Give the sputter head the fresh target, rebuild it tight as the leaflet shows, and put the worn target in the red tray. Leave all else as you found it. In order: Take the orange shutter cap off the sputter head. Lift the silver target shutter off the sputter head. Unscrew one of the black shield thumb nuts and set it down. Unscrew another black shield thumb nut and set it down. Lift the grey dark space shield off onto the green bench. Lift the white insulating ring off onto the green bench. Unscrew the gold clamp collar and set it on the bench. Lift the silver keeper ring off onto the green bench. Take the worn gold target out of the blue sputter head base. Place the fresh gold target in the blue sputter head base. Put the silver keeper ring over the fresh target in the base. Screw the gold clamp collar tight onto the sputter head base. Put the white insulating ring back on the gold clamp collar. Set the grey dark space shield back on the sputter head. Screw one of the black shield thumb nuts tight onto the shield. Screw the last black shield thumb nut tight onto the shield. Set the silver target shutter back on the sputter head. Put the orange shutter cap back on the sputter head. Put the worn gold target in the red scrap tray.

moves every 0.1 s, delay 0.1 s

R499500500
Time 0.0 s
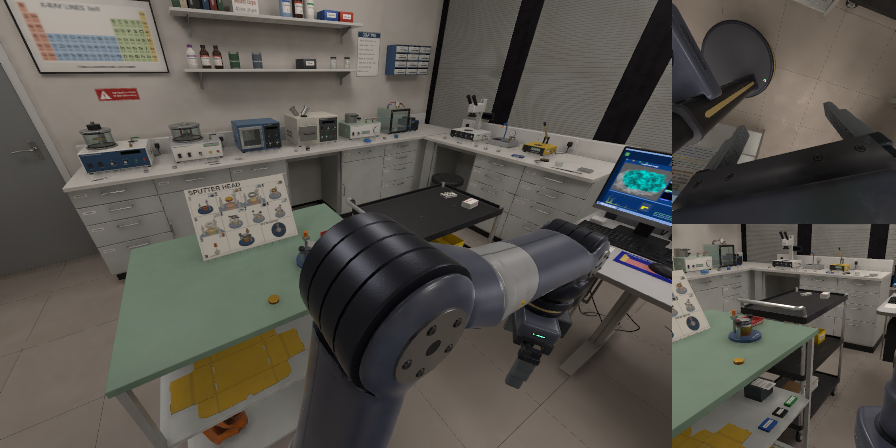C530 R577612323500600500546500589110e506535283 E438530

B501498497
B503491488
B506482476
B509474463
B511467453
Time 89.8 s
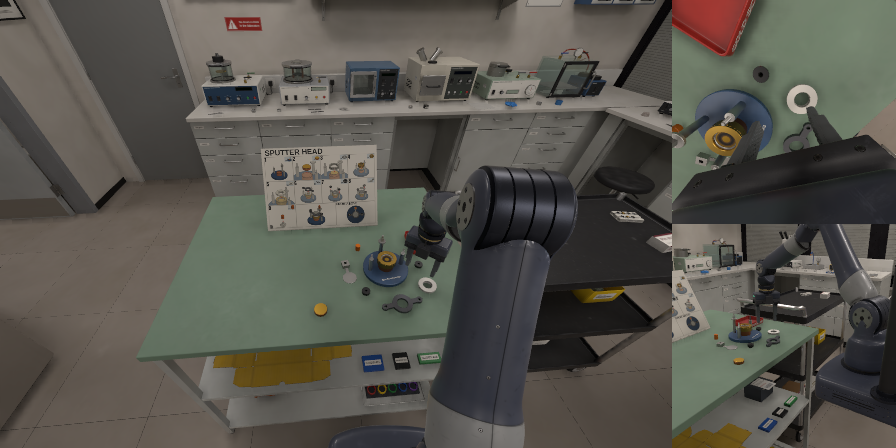C541 R558651377500600500581500441065e548546308 E502540

R456480524500511500500
R461492520500509500500
R470503516500507501500
R484515508500504501500
R495521502
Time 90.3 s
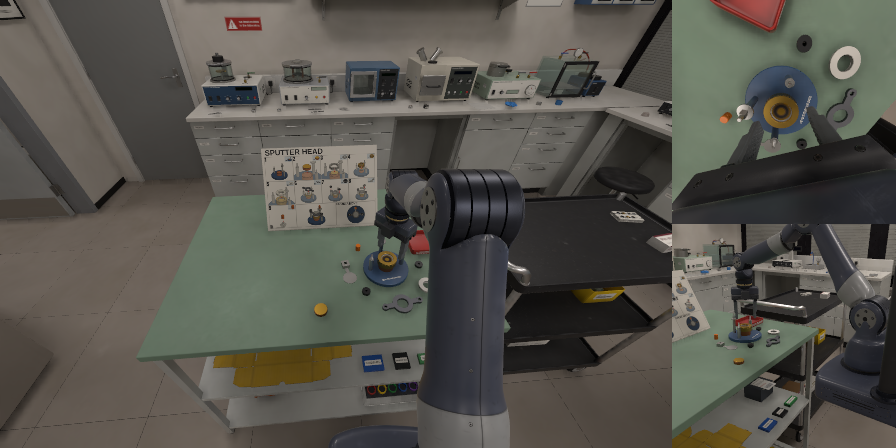C541 R538646388500600500570500428065e539549312 E503540

R500523499
R501520499501500500500
R501511499
hold
hold
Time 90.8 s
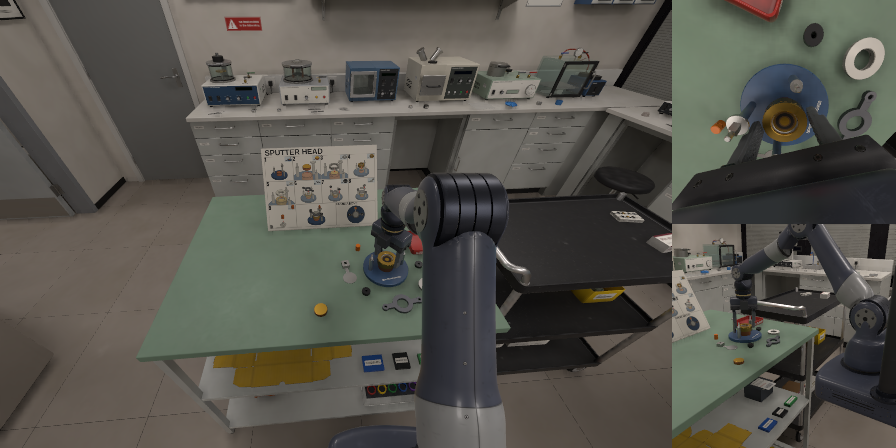C541 R538656388500600500569500428065e538553317 E503540

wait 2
R500500499500500500487
hold
R501499499
hold
R500499499500488500500
R500499499500466500492
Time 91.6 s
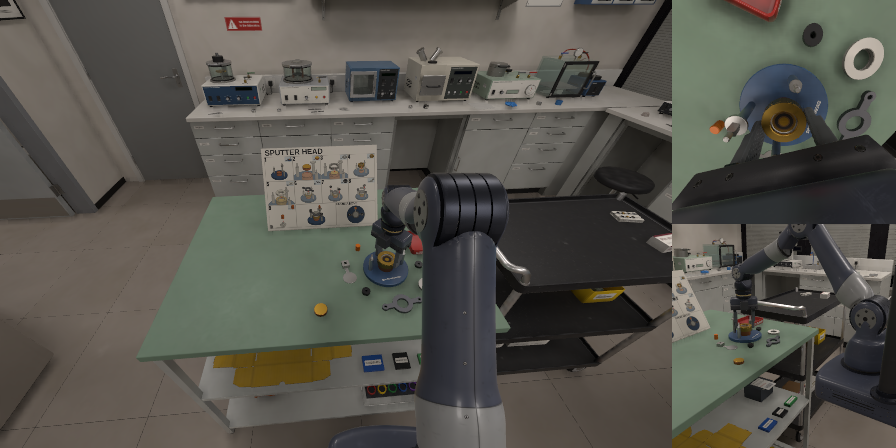C541 R538656388500600500569500428058e538553317 E503540

R500499499500449501500
R500499499500444501500
R500499499500444500500
R500499499500445500500
R500499499500445500500
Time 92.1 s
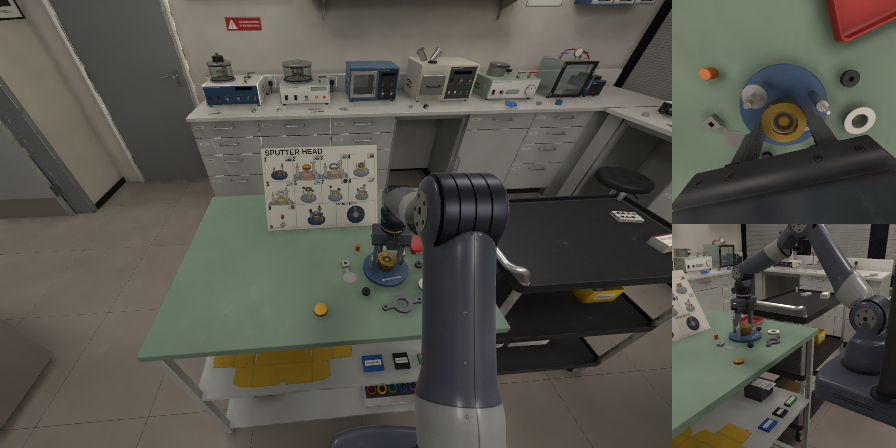C541 R538656388500600500600500506058e538553317 E503540

R500499499500446500500
R500499499499446500505
R500499499499445500500
R500499499499457500500
R500499499500480501500
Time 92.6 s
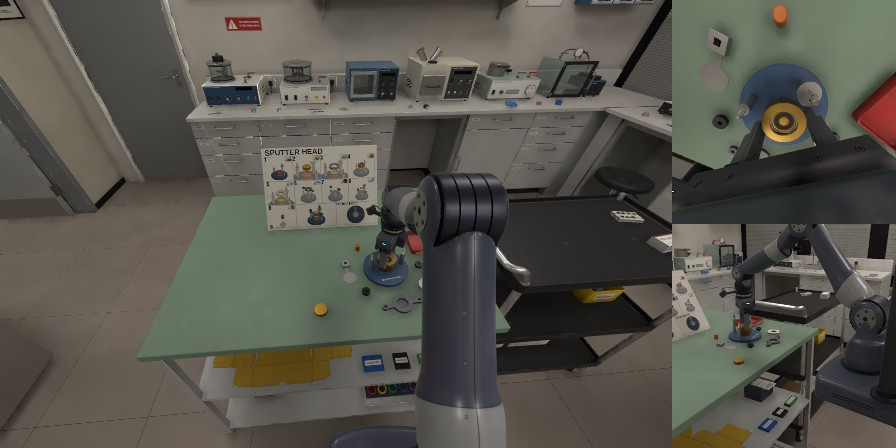C541 R538656388501600500545500589059e538553317 E503540

R500499499500494501500
hold
hold
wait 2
R500499499500523500510
R500499499500547500503
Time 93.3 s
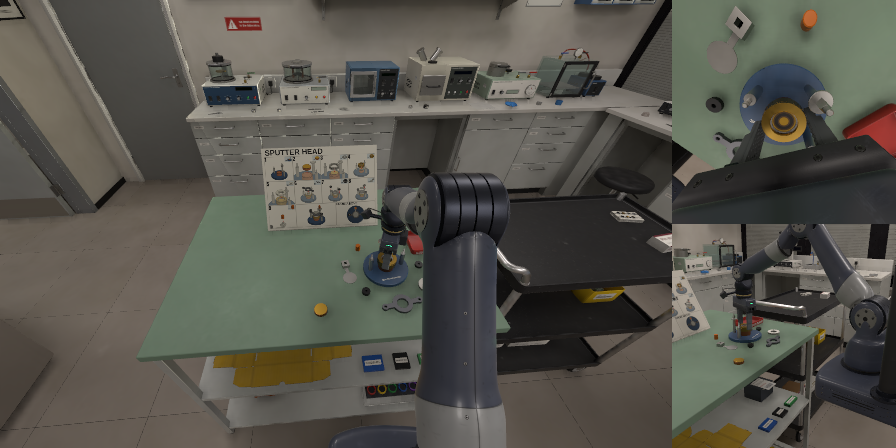C541 R538656388500600500528500596059e538553316 E503540

R500499499500555500500
R500499499500555500500
R500499499500554500500
R501499499500555500500
R501500499501555500500
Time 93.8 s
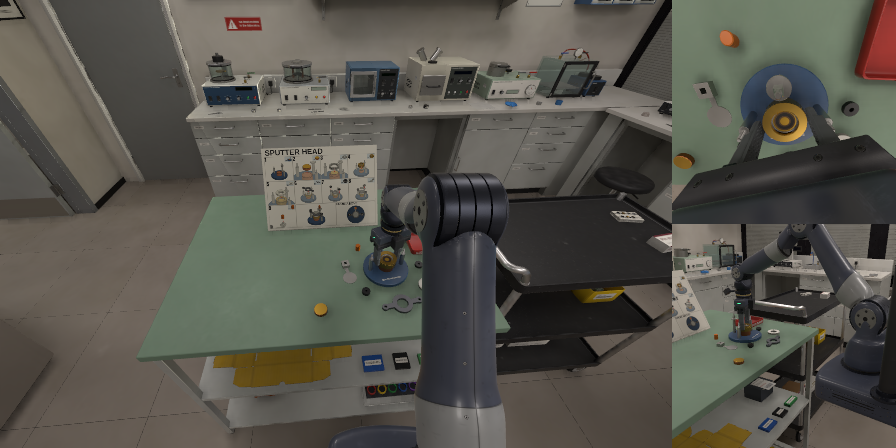C541 R537656388500600500595500531062e538553317 E503540

R501500499501555500500
R500499499501554501500
R500499499500547501493
R500499499500509500500
R500499500500468500500
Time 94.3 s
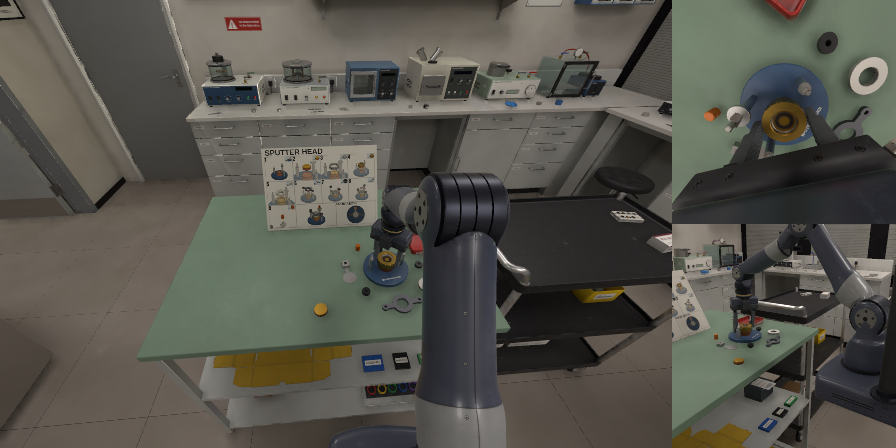C541 R538656388500600500578500437059e538553317 E503540

R500499500500448500500
R500499500500444500495
R500499500500445500500
R500499500500445500500
R500499500500444500500
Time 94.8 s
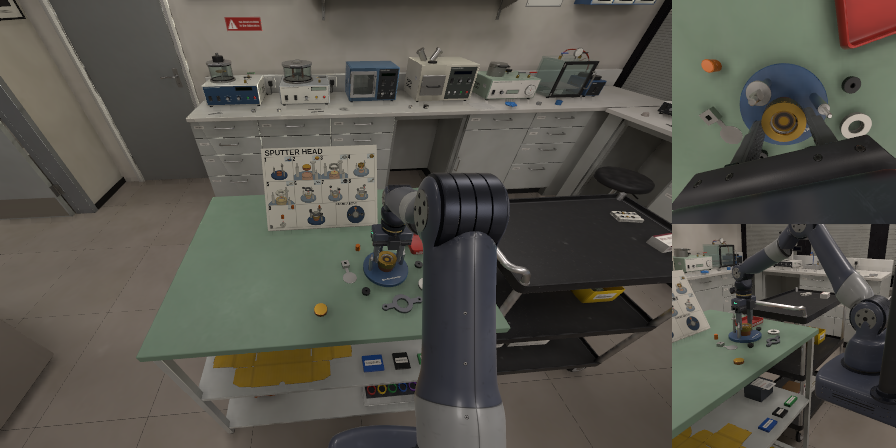C541 R538656388500600500599500515058e538553317 E503540

R500499500500444500500
R500499500500445500500
R500499500500452500510
R500499499500490500504
R500499499500532501500
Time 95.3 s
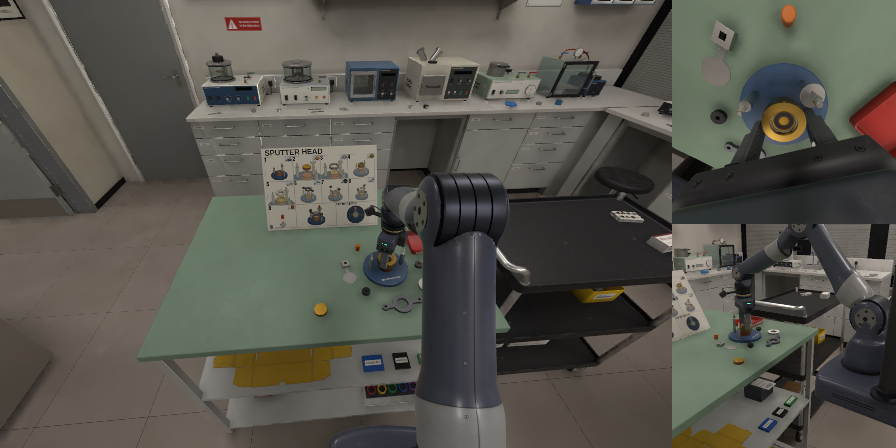C541 R538656388500600500540500592060e538553317 E503540

R500499499500551501500
R500499499500556500500
R500500499500554500500
R500500499501556500500
R501499499501555500500
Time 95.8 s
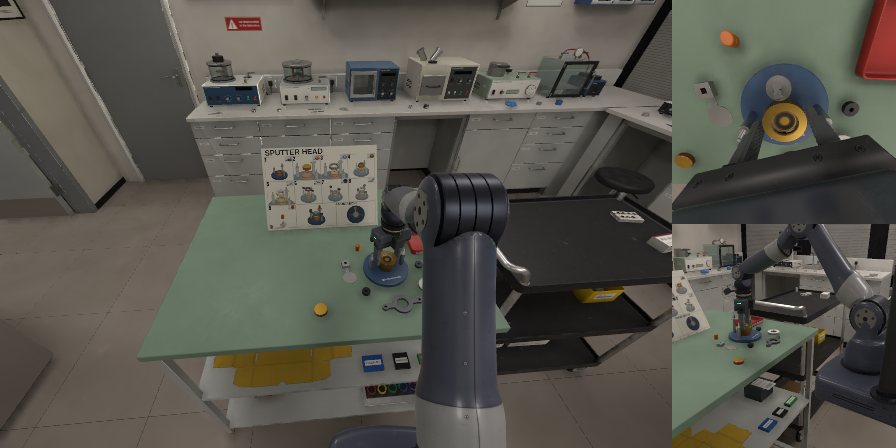C541 R537656388500600500595500531062e538553317 E503540

R501498499500554500500
R501499499500555500500
R500500499500548500493
R500499499500509500500
R500499499500467500500
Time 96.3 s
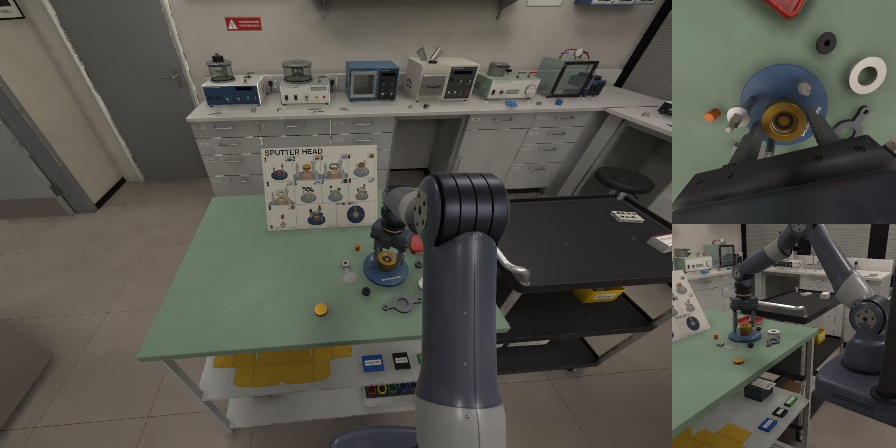C541 R538656388500600500577500436060e538553317 E503540

R500499500500448500500
R500499500500445500500
R500499500500445500495
R500499500500446500500
R500499500500445500500
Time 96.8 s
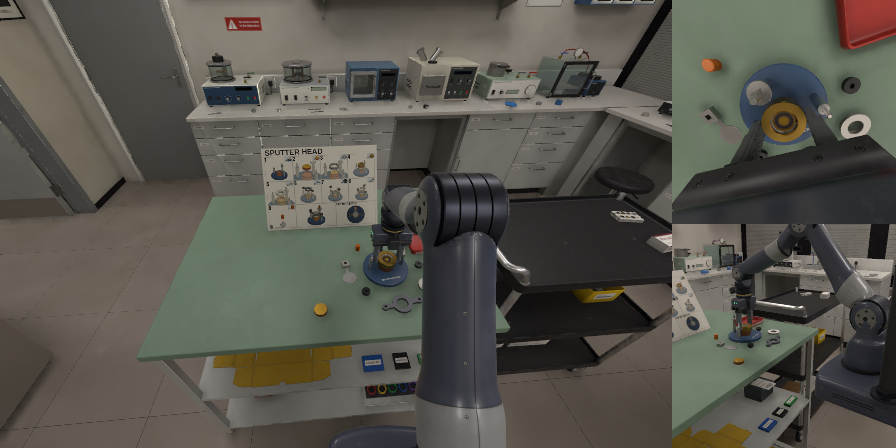C541 R538656388500600500599500516059e538553317 E503540

R500499500500444500500
R500499500500444500500
R500499500500452500510
R500499499500492500503
R500499499500532500500
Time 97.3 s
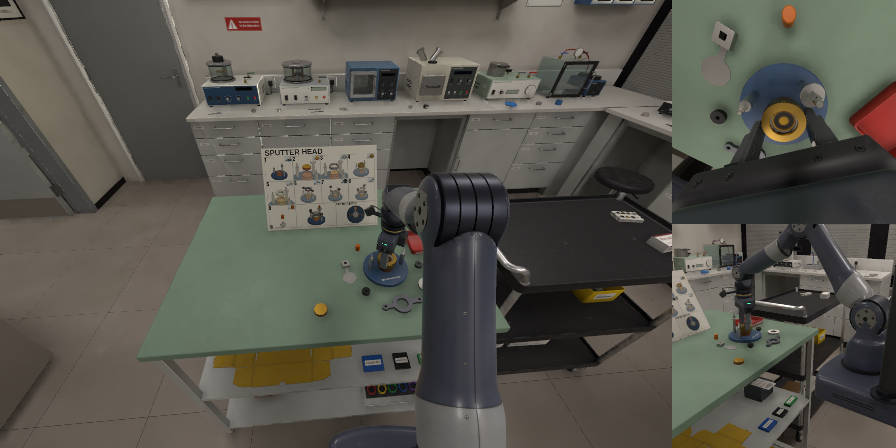C541 R538656388500600500540500592063e538553317 E502540

R500499499500552501500
R500499499500555501500
R501500499500554500500
R501500499500556500500
R500499499500554500500
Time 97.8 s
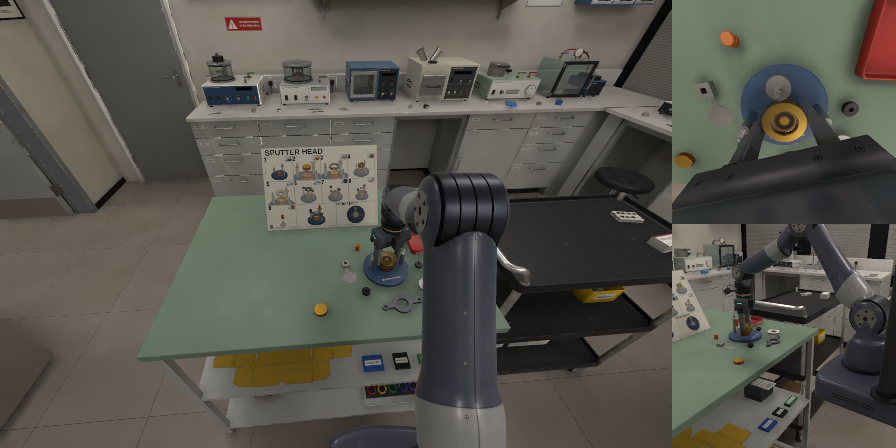C541 R538656388500600500595500531062e538553317 E503540

R500499499500555500500
R500499499501556500500
R501499499501548500493
R501499499500509500500
R500499499500467500500
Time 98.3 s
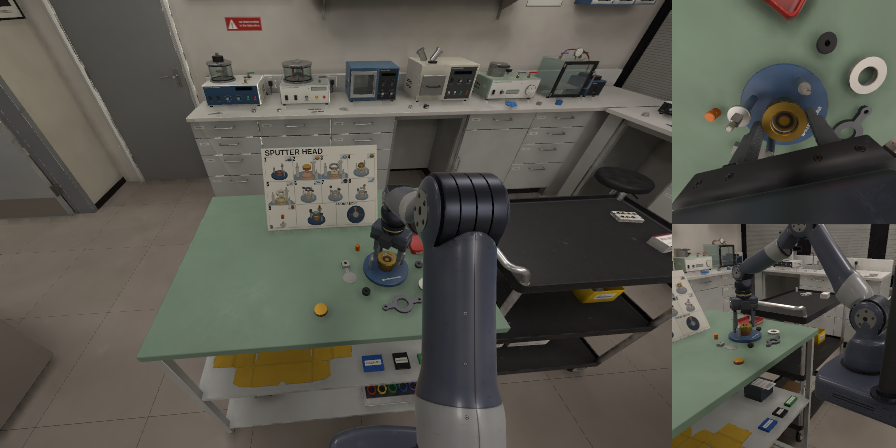C541 R538655388500600500577500437062e538553316 E503540

R500499499500449500500
R500499499500446500500
R501499499500445500500
R500499500500444500500
R500499499500446500500
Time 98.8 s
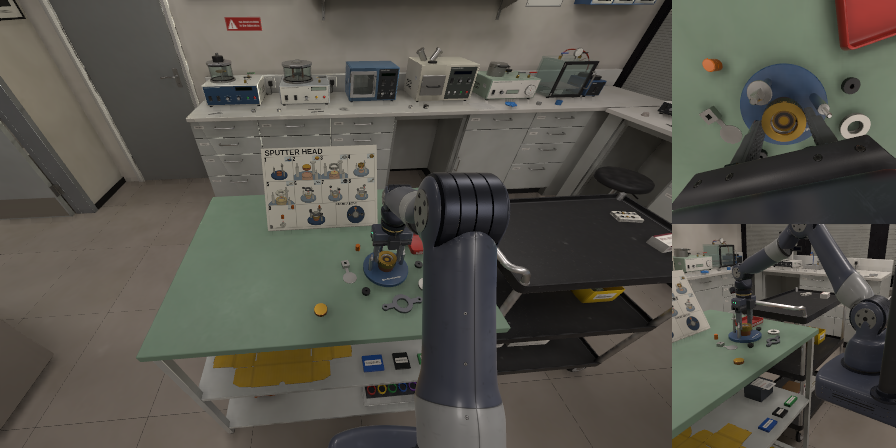C541 R538655388500600500599500517059e538553316 E502540

R500499499500445500495
R500499499499446500500
R500499499499453500510
R500499499500492500503
R500499499500533501500
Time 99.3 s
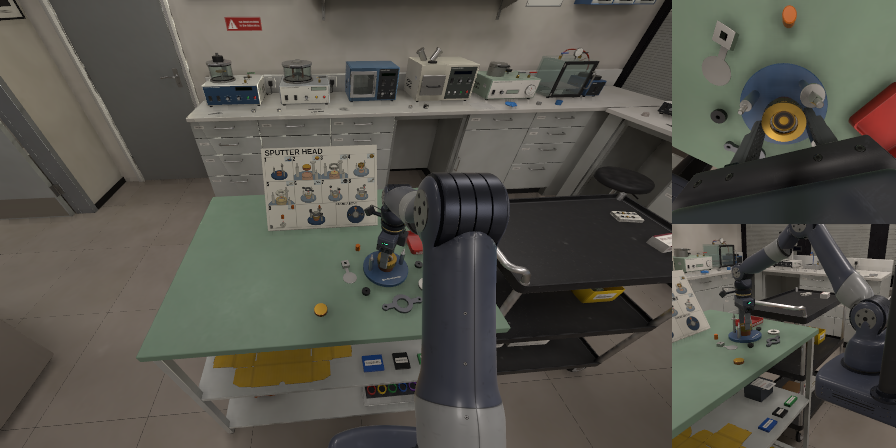C541 R538655388500600500539500592062e538553316 E503540

R500500499500551501500
R501500499500554500500
R501499499500555500500
R500499499500555500500
R500499499501556500500
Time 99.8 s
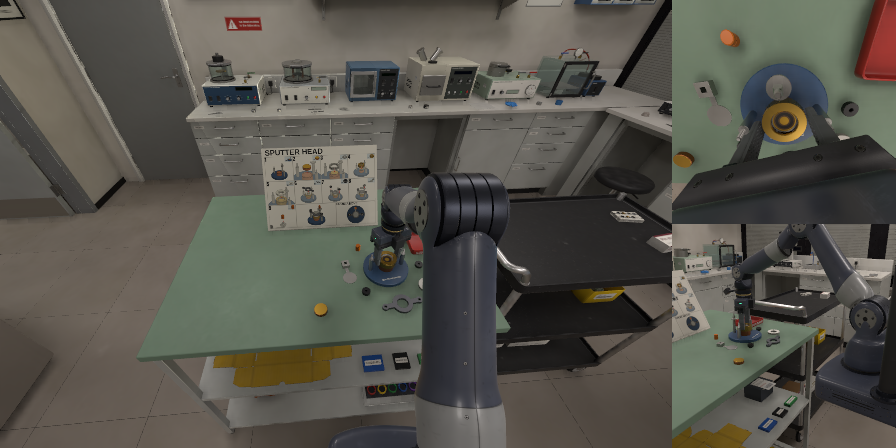C541 R538655388500600500595500531062e538553316 E503540

R500499499501554500500
R501499499500554500500
R501499499500548500493
R500500499500508500500
R500499499500467500500
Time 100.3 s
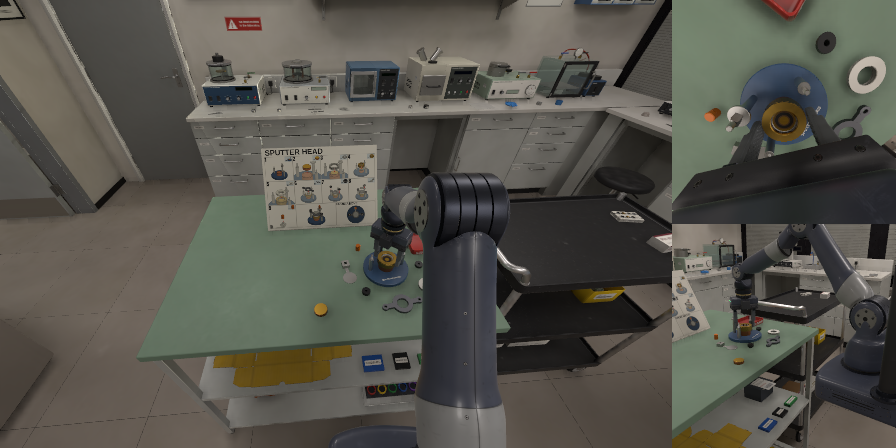C541 R538655388500600500577500436060e538553316 E503540

R500499499500448500500
R500499499500444500500
R500499499500445500496
R500499499499444500500
R500499499499445500500
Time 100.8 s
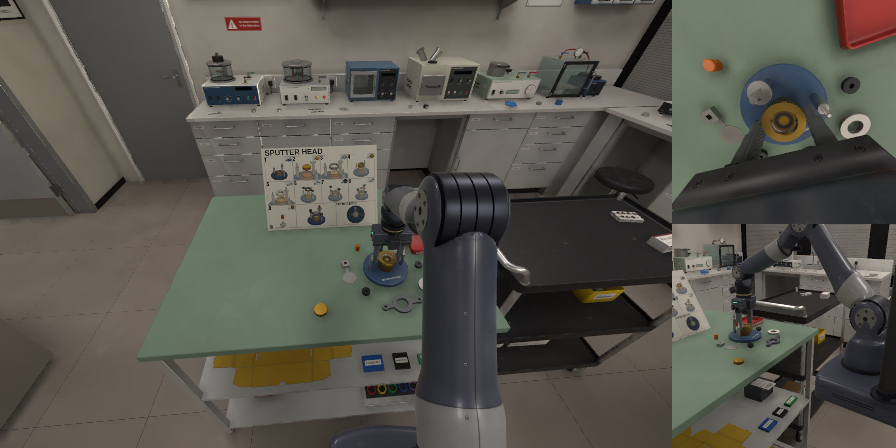C541 R538655388500600500599500517058e538553316 E503540

R500499499500445500500
R500499499500446500500
R500499499500449500500
R500499499500468500500
R500500499500488501500
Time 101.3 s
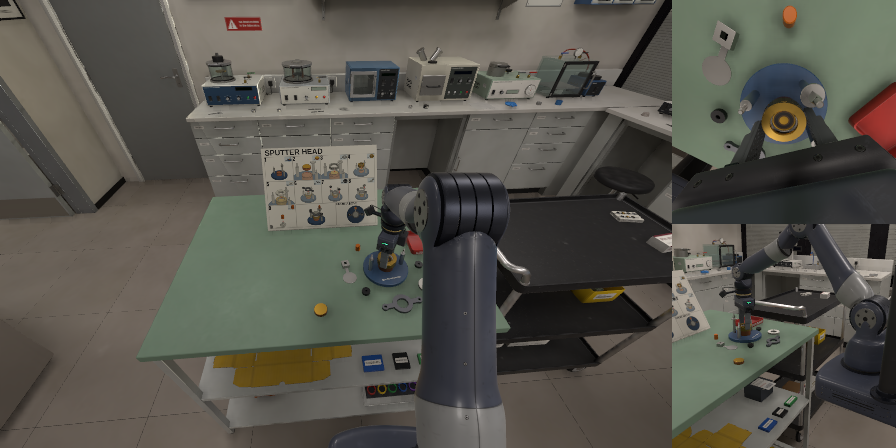C541 R538655388500600500538500593058e538553316 E503540

hold
hold
R500500499500524500510
R500500499500547500504
R500499499500554500500
